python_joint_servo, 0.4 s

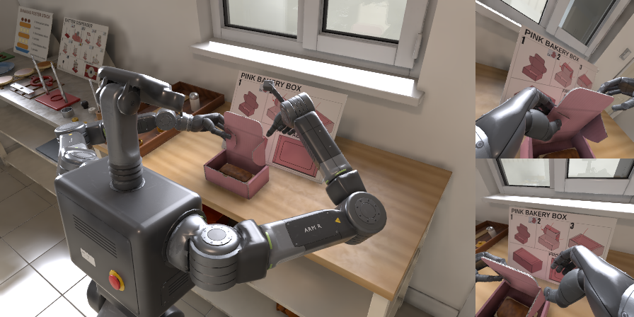R joints 89 33 -57 101 68 -72 73, 573 -22 205, -5 59 -81, 100 5 -3, 39, tips 15 20 124, 21 73 126, 4 74 125, -12 74 121, -27 76 110. L joints 70 65 -63 110 95 -22 55, 551 144 140, 4 -91 -41, -100 -3 -3, 2, tips 15 -39 123, 21 -56 125, 4 -56 124, -12 -57 121, -28 -56 109. Torso joints 174. Base. Camera -248 -557 826, 61 52 -60, 61 -79 -6
right.servo_j([1.554, 0.574, -1.002, 1.760, 1.178, -1.261, 1.269])
right.gripper.move(0.039)
right.move_thumb(0.015, 0.020, 0.124)
right.move_index(0.021, 0.073, 0.126)
right.move_middle(0.004, 0.074, 0.125)
right.move_ring(-0.012, 0.074, 0.121)
right.move_little(-0.027, 0.076, 0.110)
left.servo_j([1.214, 1.127, -1.102, 1.915, 1.656, -0.386, 0.965])
left.gripper.move(0.002)
left.move_thumb(0.015, -0.039, 0.123)
left.move_index(0.021, -0.056, 0.125)
left.move_middle(0.004, -0.056, 0.124)
left.move_ring(-0.012, -0.057, 0.121)
left.move_little(-0.028, -0.056, 0.109)
torso.move(0.174)
base.move(0.000, 0.000, 0.000)

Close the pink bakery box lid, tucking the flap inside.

right.servo_j([1.802, 0.241, -1.113, 1.356, 1.208, -1.502, 1.129])
right.move_little(-0.027, 0.076, 0.109)
left.servo_j([1.214, 1.128, -1.103, 1.916, 1.653, -0.385, 0.968])
left.gripper.move(0.000)
left.move_thumb(0.015, -0.061, 0.114)
left.move_index(0.020, -0.039, 0.118)
left.move_middle(0.005, -0.048, 0.120)
left.move_ring(-0.013, -0.055, 0.120)
left.move_little(-0.028, -0.055, 0.109)
